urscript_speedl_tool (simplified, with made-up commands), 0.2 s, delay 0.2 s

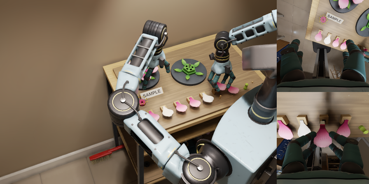R 359 1036 909, 10 96 -26, 93 0 38, 30, tips 19 -23 130, 19 23 131, -19 25 131, -19 -25 131. L 47 876 823, 0 100 0, 74 0 67, 112, tips 19 66 131, 19 -66 131, -19 -66 131, -19 66 131. Base. Camera 1132, -1 76 65, 100 1 0

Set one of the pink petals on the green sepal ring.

right: speedl(in_tool([0.222, -0.088, -0.064, 0.00, -0.09, 0.01]), a=5)
right: rq_move(221)
right: set_thumb([0.000, 0.000, 0.000])
right: set_index([0.000, 0.000, 0.000])
right: set_middle([0.000, 0.000, 0.000])
right: set_ring([0.000, 0.000, 0.000])
left: speedl(in_tool([0.003, -0.001, 0.002, 0.00, 0.00, 0.00]), a=5)
left: rq_move(0)
left: set_thumb([0.000, 0.000, 0.000])
left: set_index([0.000, 0.000, 0.000])
left: set_middle([0.000, 0.000, 0.000])
left: set_ring([0.000, 0.000, 0.000])
set_base([0.000, 0.000, 0.00])
